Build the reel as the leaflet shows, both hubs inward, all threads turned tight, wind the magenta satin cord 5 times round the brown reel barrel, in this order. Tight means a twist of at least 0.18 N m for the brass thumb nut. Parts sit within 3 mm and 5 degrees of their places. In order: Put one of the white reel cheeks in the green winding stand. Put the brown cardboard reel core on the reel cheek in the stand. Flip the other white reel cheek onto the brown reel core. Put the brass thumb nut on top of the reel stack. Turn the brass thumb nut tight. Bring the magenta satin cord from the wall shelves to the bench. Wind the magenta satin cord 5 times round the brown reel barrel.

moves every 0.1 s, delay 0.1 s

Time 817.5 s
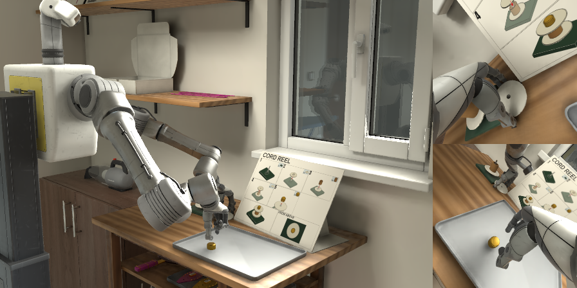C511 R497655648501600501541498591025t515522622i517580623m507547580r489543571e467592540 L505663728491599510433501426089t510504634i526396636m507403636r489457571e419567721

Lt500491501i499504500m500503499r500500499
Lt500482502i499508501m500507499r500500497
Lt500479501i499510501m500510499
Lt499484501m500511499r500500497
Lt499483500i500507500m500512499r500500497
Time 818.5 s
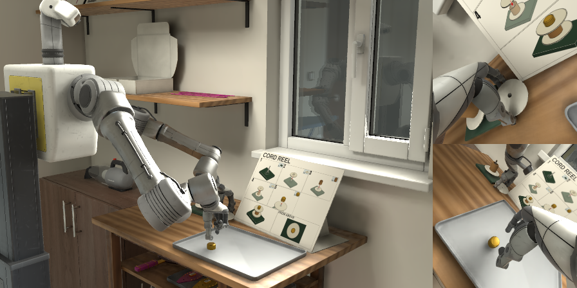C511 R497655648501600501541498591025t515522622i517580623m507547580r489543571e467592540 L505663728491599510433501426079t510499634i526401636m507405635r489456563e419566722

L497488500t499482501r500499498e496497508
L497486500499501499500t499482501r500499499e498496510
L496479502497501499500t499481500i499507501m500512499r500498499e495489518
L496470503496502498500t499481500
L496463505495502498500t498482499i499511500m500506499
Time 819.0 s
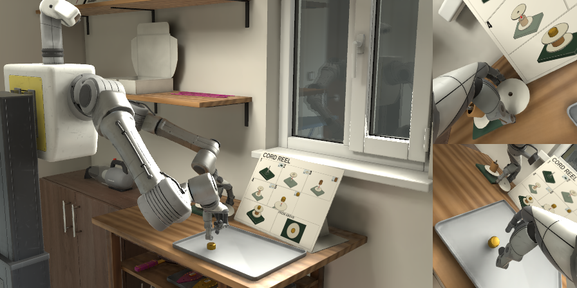C511 R497655648501600501541498591025t515522622i517580623m507547580r489543571e467592540 L504655728493599508432500427070t511493635i526401636m507414634r489453560e417563729

L495459506494502498500t498487499i499514500m500503500
L490463512494502498500t498486499i499515500m500503500
L484472519495502498500t498484498m500504499
L480484525t498483498i499513500m500503499
L477494528t498482498i499514500m500503500
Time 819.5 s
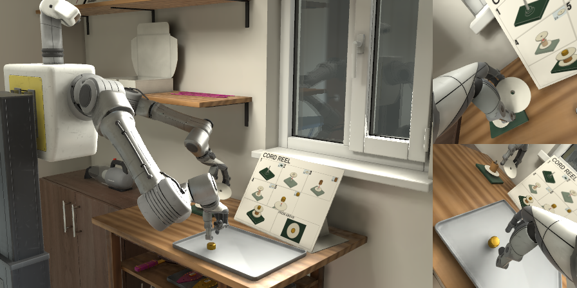C511 R497655648501600501541498591025t515522622i517580623m507547580r489543571e467592540 L499637735497600500429498429064t512492634i526404636m507420633r489453560e409551746

L476499529t498481498m500503500
R499499500 L476500529t498481498
L480500525t498481498
L484500519t498481498
L490499511t498481498
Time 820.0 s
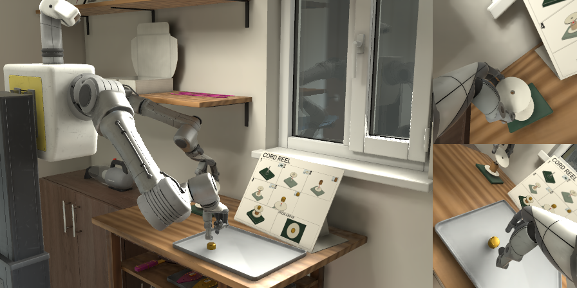C511 R497655649501600501541498591025t515522622i517580623m507547580r489543571e467592540 L488637749497600499429497430062t512492634i526405635m507423633r489453560e397548759

L495499504t498481498
Lt497481498
Lt497481498
Lt497481498
L498499501497499499500t497481498
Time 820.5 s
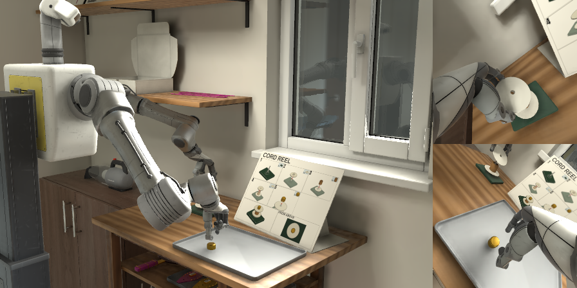C511 R497655648501600501541498591025t515522622i517580623m507547580r489543571e467592540 L487638751497600499429497429062t512492634i526405635m507423633r489453560e395548760

L497499501494499497500t497481499
L496500502492498496500t497481499
L495501502490497495500t497481498
L495501502489497494500t497481498
L496500502488497494500t497481498e482514508
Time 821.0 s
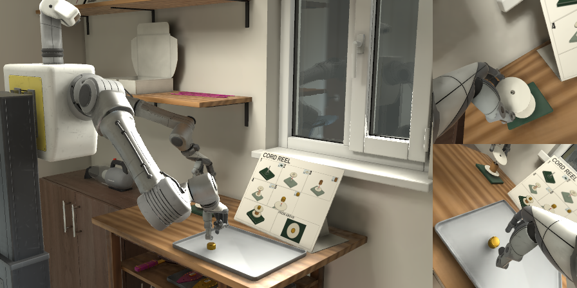C511 R497655649501600501541498591025t515522622i517580623m507547580r489543571e467592540 L486638751504599484432491428062t512492634i526405635m507423633r489453560e388551764

L496501502488497494500t497481498
L495502503489497494500t496481498
L495501502489498494500t496481498
L495502501488498494500t496481498i499514500
L496502501488497494500t496481498
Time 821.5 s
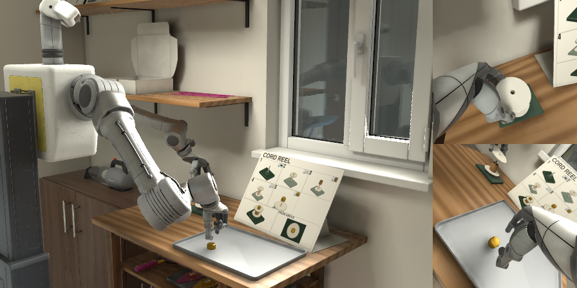C511 R497655649501600501541498591025t515522622i517580623m507547580r489543571e467592540 L485639752514593466434483427062t512492634i526405635m507423633r489453560e381556767

L496502502489497494500t496481498
L495501502490498495500t496481498
L496500501492498496500t496481498i499513500
L497500500495499497500t496481498
Lt496481498
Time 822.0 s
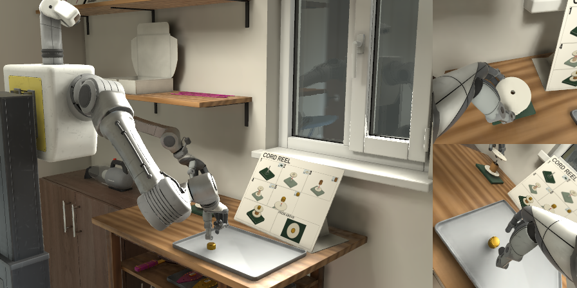C511 R497655649501600501541498591025t515522622i517580623m507547580r489543571e467592540 L484639752524584451435476428062t512492634i527405635m507423633r489453560e373563768

Lt496481498
Lt496481498
Lt496481498
L499501500t496481498
L500503500499499500500t496481498
L500504499t496481498
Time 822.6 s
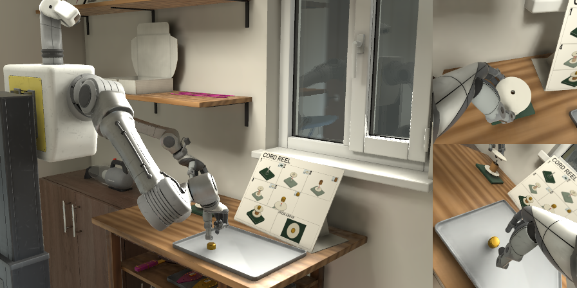C511 R497655649501600501541498591025t515522622i517580623m507547580r489543571e467592540 L484640752524583450435475428062t512492634i527405635m507423633r489453560e373564768

L500505499t496481498
L499505499t496481498
L498505499t496481498
L498505500t496481498
L498505500t496481498
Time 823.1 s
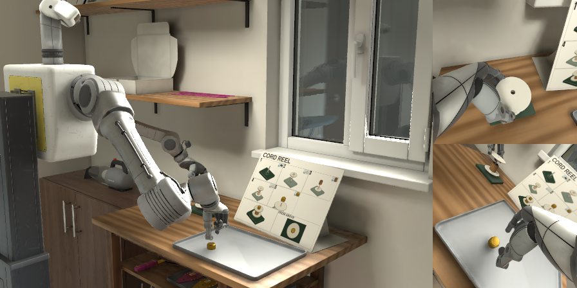C511 R497655649501600501541498591025t515522622i517580623m507547580r489543571e467592540 L484643752524583450435475428062t512492634i527405635m507423633r489453560e373566767

L498504500500500499500t496481498
L499504500t496481498
L499504500t496481498
L498505499t496481498
L498505499t496481498
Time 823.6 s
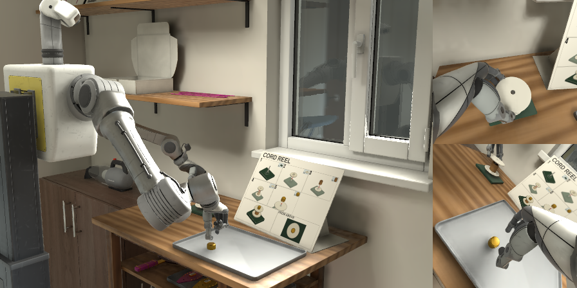C511 R497655649501600501541498591025t515522622i517580623m507547580r489543571e467592540 L484646752525583450435476428062t512492634i527405635m507423633r489453560e373568766

L499504500t496481498
L499504500t496481498
L499505499t496480498
L499505500t496480498
Lt496480498
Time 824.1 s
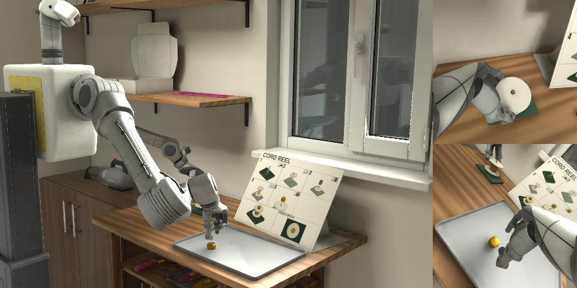C511 R497655649501600501541498591025t515522622i517580623m507547580r489543571e467592540 L484649752525583450435476428062t512492634i527405635m507423633r489453560e374570765

Lt496480498
Lt496480498
Lt496480498
R498500501 Lt497486499i499509500
R495507502 Lt499496500i500503500
R492514503 Lt500501500i500499500
R493516502501500500500 Lm500499500
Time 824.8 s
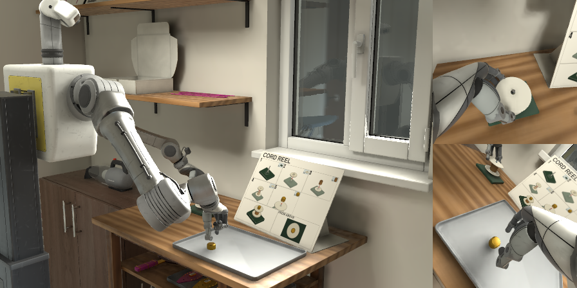C511 R496657649501600501541498591025t515522622i517580623m507547580r489543571e466593540 L484650752525583450435476428063t511493634i528405635m507423633r489453560e374570765

R496515501 L498499499i500499500m500498500
R497513500 Lt500499500i500499500m500498500
R498510500 Lt500502500i500497500m500496500
R498505500 Lt499506500i499493500m500490501r500502504
R499501500 Lt499509500i498491500m500483502r500501505
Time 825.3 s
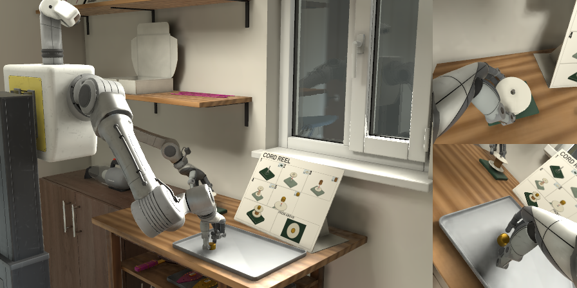C511 R495665650501600502541498591025t515522622i517580623m507547580r489543571e462598542 L484650752525583450435476428067t511495634i528402635m507421633r489453560e374570765

Lt499509500i498493501m500479502r500501506
Lt499508500i499492500m500481501r500501506
Lt499507499m500485499
Li500497499m500491499r500502504
Lm500495500
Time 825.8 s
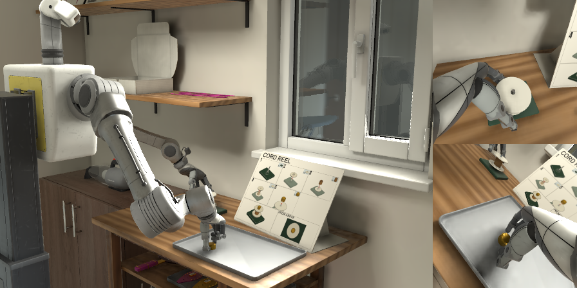C511 R495665650501600502541498591025t515522622i517580623m507547580r489543571e462598542 L484650752525583450435476428102t509509633i526388635m507392635r489455569e374570765

hold
Rt500502500i500498500
Rt501505500i500496500
Ri500496500
Rt501504500i501496500
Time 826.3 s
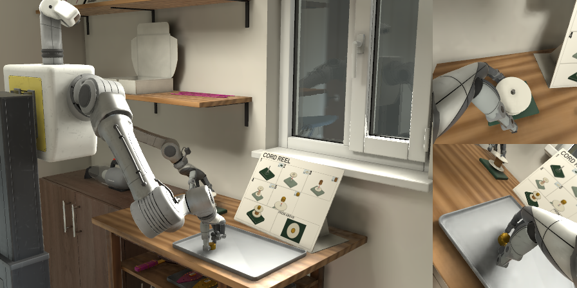C511 R495665650501600502541498591020t516525622i517577623m507547580r489543571e462598542 L484650752525583450435476428104t509511633i526388635m507387635r489457571e374570765

Rt501504500i501496500
Rt500504500i500496500
Rt501504500i500496500
Rt500499500i499500500
Rt500502499i500497499m500500499r500500499
Rt500505499i501495498m500500496r500500497
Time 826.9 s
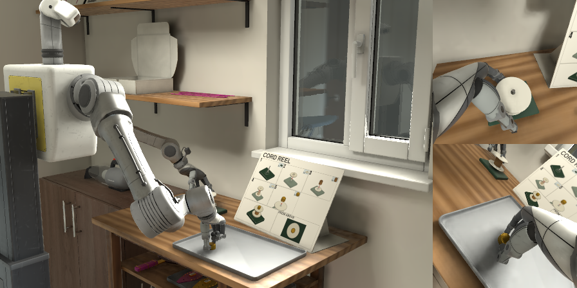C511 R495665650501600502541498591014t516529622i517573624m507547580r489543571e462598542 L484650752525583450435476428104t509511633i526388635m507387635r489457571e374570765

Rt500505499
Rt500506499i501495498m500500497r500500497
Rt500505499i501495499m500500497r500500497
Rt500505499m500500497r500500497
Rt500505499m500500497r500500497
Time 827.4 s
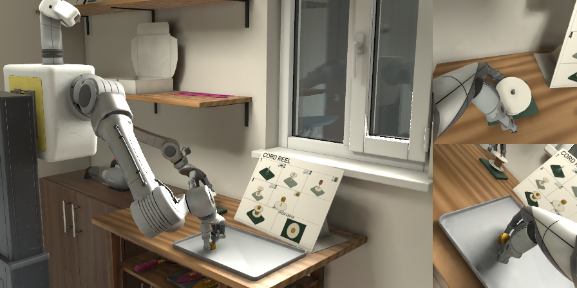C511 R495665650501600502541498591012t516531622i518572623m507547574r489544566e462598542 L484650752525583450435476428104t509511633i526388635m507387635r489457571e374570765

R499498500t500505499m500500497r500501497 L498497501
R499494500 L496491505
R499489500t500505499m500500497r500501497 L494483509
R498483500 L493477510
R498477502500499500500 L491473509
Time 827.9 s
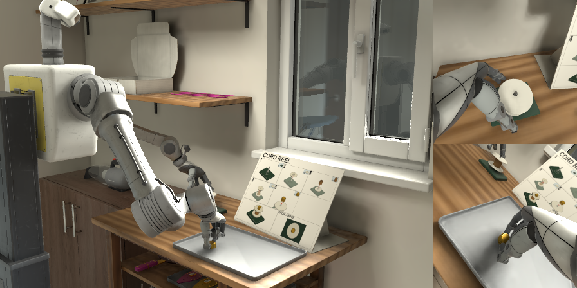C511 R495663649501600502541498591012t516531622i518572623m507547571r489545562e463597542 L483646754525583450435476428104t509511633i526388635m507387635r489457571e372568766

R499469506500498500500t500505499m500501498r500502499 L481469509503500502500
R499465514500495500500 L468468510506500503500
R497474524499489500500 L457475509508500504500
R496485534499484500500 L450481508509500505500
R497491540500481500500 L447484508510501506500
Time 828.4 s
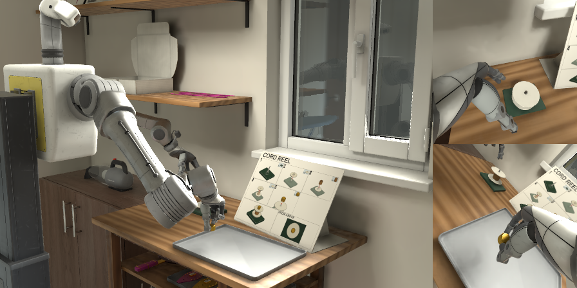C511 R494649656501600502532498595013t516531622i518572624m507548568r489547560e473591544 L471632759523587457437480425104t509511633i526388635m507387635r489457571e361555775

R498492542501481500500 L446485508510501506500
R498493542501481501500 L446485507510501506500
R496493542500481501500 L447484507510501506500
R497493541500481500500 L447484507510500507500
R497493542501481500500 L447485507509500507500
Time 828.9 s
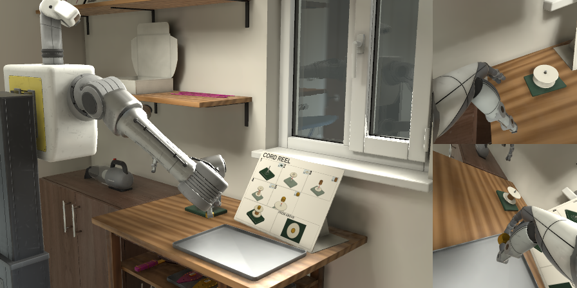C511 R493646678500600502498498600013t516531622i518572624m507548568r489547560e492587564 L442624764515596475438489423104t509511633i526388635m507387635r489457571e340541781

R497492542501481501500 L447485507510501506500
R497492542501481501500 L447485507510501506500
R497493542500481500500 L449486506509500506500
R497493542500481500500 L454487506509500506500
R498493542500481500500 L465490504507500505500
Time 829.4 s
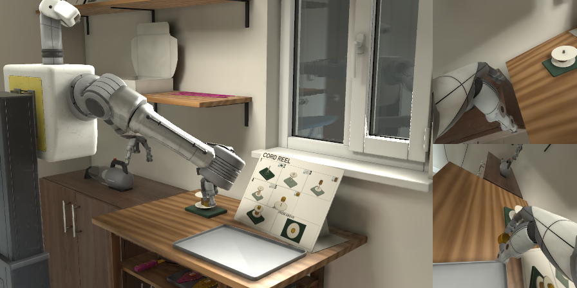C511 R491643703499600501459498591013t516531622i518572624m507548568r489547560e505579596 L412615769504600494439498421104t509511633i526388635m507387635r489457571e317528779

R498493542501481500500 L477493503504500503500
R498493541501482500500 L488497501502500502500
R497493541500482500500
R497494541500483500500
R497496542500486500500
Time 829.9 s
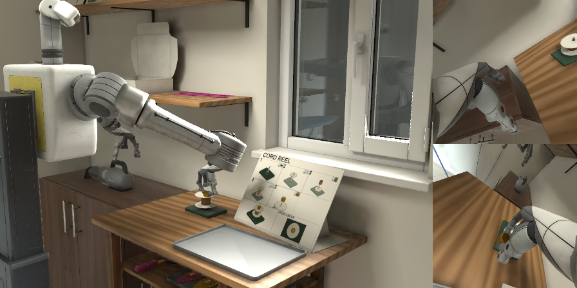C511 R490640726498600501430498572013t516531622i518572624m507548568r489547560e504575627 L403613771500600500439500421104t509511633i526388635m507387635r489457571e312525778

R497499545500492500500
R496502545
R497502534501500499500
R498501522
R500500509
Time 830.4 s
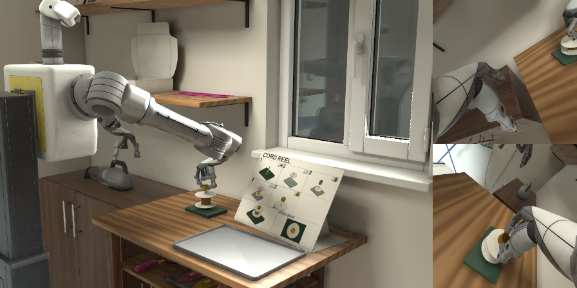C511 R488641748497600501423497564013t516531622i518572624m507548568r489547560e494573651 L403613771500600500439500421104t509511633i526388635m507387635r489457571e312525778

hold
hold
hold
hold
hold
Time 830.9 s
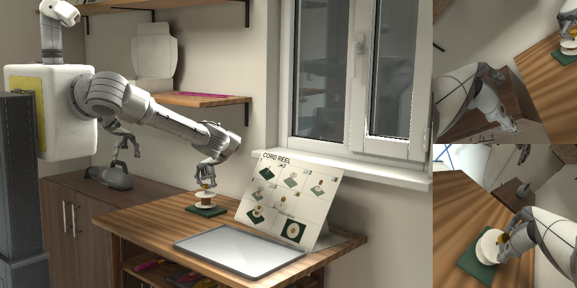C511 R488641750498600501423498564013t516531622i518572624m507548568r489547560e494573652 L403613771500600500439500421104t509511633i526388635m507387635r489457571e312525778

R500499498 L500500498
R501499497 L501500497
hold
hold
hold
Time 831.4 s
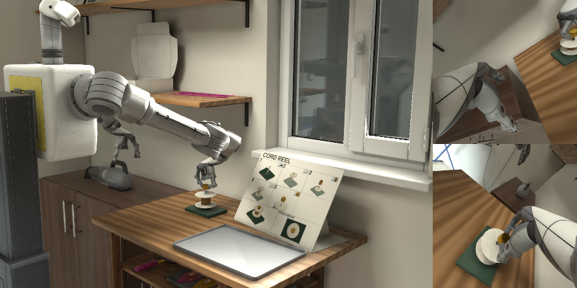C511 R488641750498600501423498564013t516531622i518572624m507548568r489547560e494573651 L403614771500600500439500421104t509511633i526388635m507387635r489457571e313525778

hold
R499499498
R499502498
R499504498
R499504498
R499504498500500499500
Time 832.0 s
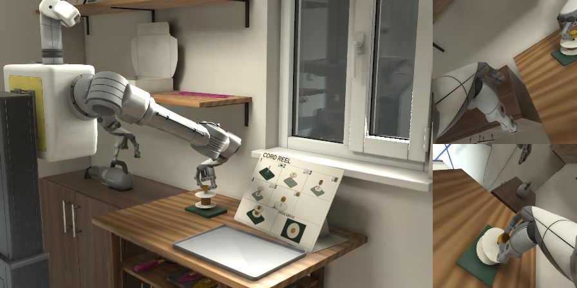C511 R488643750498600501423498564013t516531622i518572624m507548568r489547560e493573652 L403614771500600500439500421104t509511633i526388635m507387635r489457571e313525778

R499504498
R499504498
R500504498
R500503498
hold
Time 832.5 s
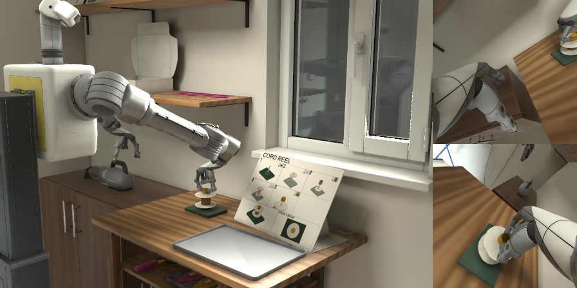C511 R488646749499600501423498564013t516531622i518572623m507548568r489547560e492574652 L403614771500600500439500421104t509511633i526388635m507387635r489457571e313525778

hold
R501500498499521500500t500506499i500494498
R501501498499542500500t500508498i501492497e508521464
R500500497500550500500t500508498m500501500e499532462
R499500498501551501500t500508498
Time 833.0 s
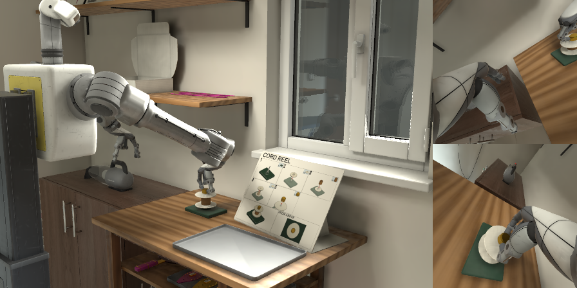C511 R488646749499600500453500589012t517531622i518572623m507548568r489547560e495578644 L403614771500600500439500421104t509511633i526388635m507387635r489457571e313525778

R499500499501552501500t500507498
R499499499501554500500t500508498
R499499499500555499500t500508498
R499499499500556499500t500508498
R500500499499556499500t500508498e457517531
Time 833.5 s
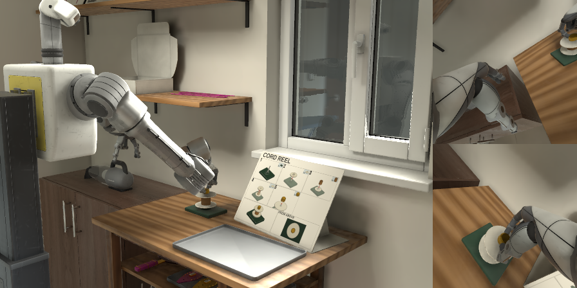C511 R488646749497600501548501588013t516531622i518571623m507549568r489547560e481599637 L403614771500600500439500421104t509511633i526388635m507387635r489457571e313525778

R500500500499556499500t500508497
R500499500499556499500t500508498e459497547
R500499499498556499500t501509497i501494498
R499499499498556500500t501510497e474471555
R499500499498556500500t501510497e487455556
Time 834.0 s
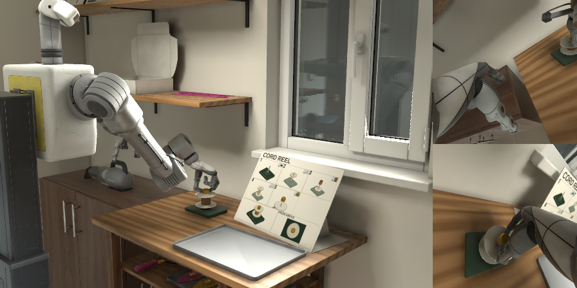C511 R488646749497600502600503503013t516530622i518570623m507549568r489547560e459602656 L403614770500600500439500421104t509511633i526388635m507387635r489457571e313525778

R501498499498542499500t501509498e492460544
R501497498498520499500
Rt500509498
hold
R501498498500500500500t500508498
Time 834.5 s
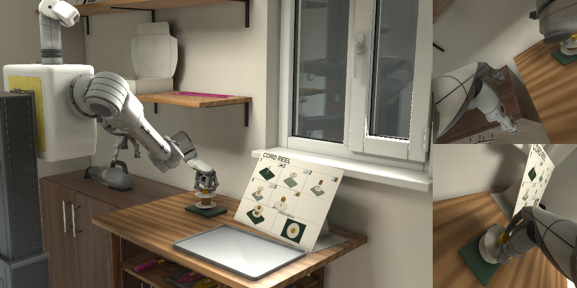C511 R488646749499600501590502456013t516530622i518571623m507549568r489547560e455589672 L403614771500600500439500421104t509511633i526388635m507387635r489457571e313526778

R501499499500501500500t500504499i500497499
R501499499500502500500t500500499i499500500e501492505
R500498498500498500500t500499500i500501500e507495501
R500498498500492500500e511500494
R501499498500478500500t500499500i500501500
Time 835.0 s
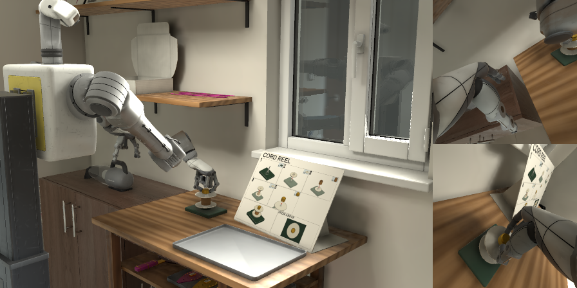C511 R488646750499600501592501460016t516529622i518572623m507549568r489547560e458589670 L403614771500600500439500421104t509511633i526388635m507387635r489457571e313525778

R501499498501461500500i500502500
R500499497501451500500t500498500e540513457
R500499497501448500500t500498500
R500500497501448500500
R500500498501448501500i500501500m500499504r500498503
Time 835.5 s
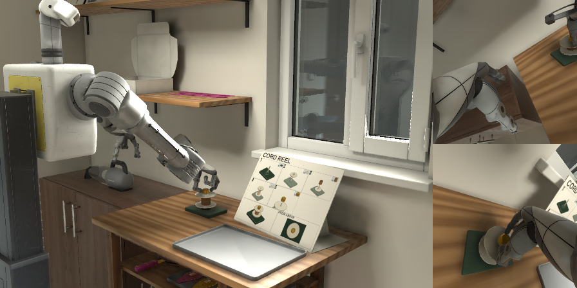C511 R488646749500600501590500543019t516526622i518574623m507549568r489547560e477594649 L403613770500600500439500421104t509511633i526388635m507387635r489457571e313525778

R500499499501448501500m500499506r500497507
R500498499502448501500m500500506r500497507
R500498498502447501500m500500506r500499506
R501498498502448501500m500499506r500500504e534459492
R501498498502452501500m500499505r500500503
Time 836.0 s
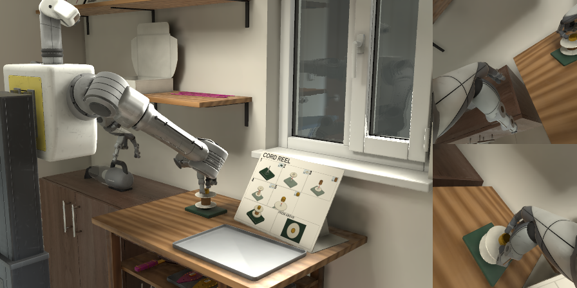C511 R487646749500600500525500597020t516526622i518575623m507548576r489543569e492586638 L403614771500600500439500421104t509511633i526388635m507387635r489457571e313525778

R502497498501458501500
R502497499501462501500
R503496500501464501500e501472526
R501496500501465501500
R498496499501465501500t500501500i499499500
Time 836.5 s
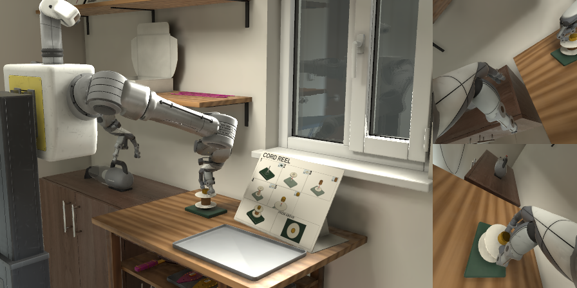C511 R489646749500600501452499588019t516526622i518575623m507547580r489543571e502565644 L403614771500600500439500421104t509511633i526388635m507387635r489457571e313525778

R498496498500473501500t501505500i500496500
R499497497500483501500
R500497497500491501500t501504500i500501500
Rt500501500i500498499
R501499498499512500500t500503499i501494498m500500498r500500498
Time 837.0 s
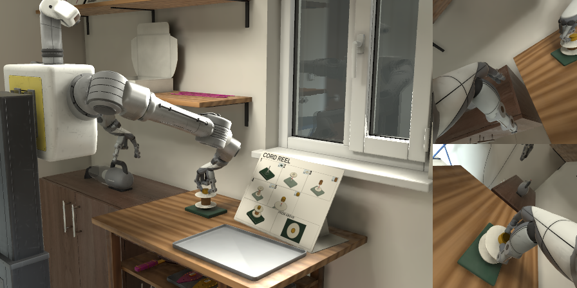C511 R488646749498600502424497565014t516531622i517575624m507547580r489543571e496566653 L403614771500600500439500421104t509511633i526388635m507387635r489457571e313525778

R501499498499528500500t500505498i501491497m500500496r500500497e514493483
R501499498499536500500t500506498i501491497r500500497
R501499497500536500500t500506499m500500497r500500497e511500479
R500499497501535500500t500505499m500500497r500500497
R499499498501535501500t500505499m500500497r500500497
